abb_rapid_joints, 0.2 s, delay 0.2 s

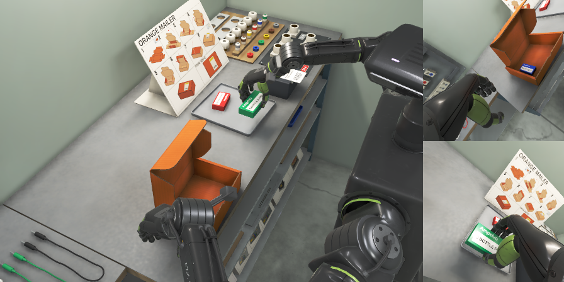R joints 62 79 -68 110 60 -57 41, 483 -386 935, 0 0 -100, 100 -5 0, 49, tips 15 13 125, 21 78 126, 4 78 125, -13 78 122, -28 74 109. L joints 122 79 -117 131 78 -57 33, 401 258 1016, -1 1 -100, -92 40 2, 52, tips 15 -14 124, 21 -80 125, 4 -81 125, -13 -81 122, -27 -83 109. Torso joints 425. Base. Camera 74 696 1797, 34 -66 -67, -89 -46 0
T_ROB_R: MoveAbsJ [62.0,78.5,-68.0,109.9,59.9,-56.7,40.8], vmax, fine, tool0;
T_ROB_R: g_MoveTo 49.3;
T_ROB_R: Set_thumb [15.2,13.5,124.6];
T_ROB_R: Set_index [20.7,77.7,125.8];
T_ROB_R: Set_middle [4.1,77.8,125.3];
T_ROB_R: Set_ring [-12.7,77.7,121.8];
T_ROB_R: Set_little [-27.5,74.3,109.2];
T_ROB_L: MoveAbsJ [121.6,78.7,-117.5,131.2,77.7,-57.5,33.3], vmax, fine, tool0;
T_ROB_L: g_MoveTo 51.7;
T_ROB_L: Set_thumb [14.8,-13.6,124.1];
T_ROB_L: Set_index [20.9,-79.9,125.1];
T_ROB_L: Set_middle [4.0,-80.7,125.2];
T_ROB_L: Set_ring [-12.9,-81.0,121.9];
T_ROB_L: Set_little [-27.3,-83.0,109.5];
Set_torso [424.6];
Set_base [0.0,0.0,0.0];

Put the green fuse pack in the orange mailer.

T_ROB_R: MoveAbsJ [63.4,72.7,-69.7,124.6,50.5,-68.1,57.5], vmax, fine, tool0;
T_ROB_R: g_MoveTo 34.3;
T_ROB_R: Set_thumb [15.3,24.8,122.7];
T_ROB_R: Set_index [20.7,71.4,125.2];
T_ROB_R: Set_middle [4.2,74.3,124.7];
T_ROB_R: Set_ring [-12.5,76.1,121.6];
T_ROB_R: Set_little [-27.6,74.2,109.2];
T_ROB_L: MoveAbsJ [121.6,78.7,-117.5,131.1,77.7,-57.5,33.3], vmax, fine, tool0;
T_ROB_L: g_MoveTo 52.0;
T_ROB_L: Set_thumb [14.6,-13.4,124.0];
T_ROB_L: Set_index [20.9,-79.7,125.1];
T_ROB_L: Set_middle [4.0,-80.8,125.1];
T_ROB_L: Set_ring [-12.9,-81.2,121.9];
T_ROB_L: Set_little [-27.3,-83.2,109.5];
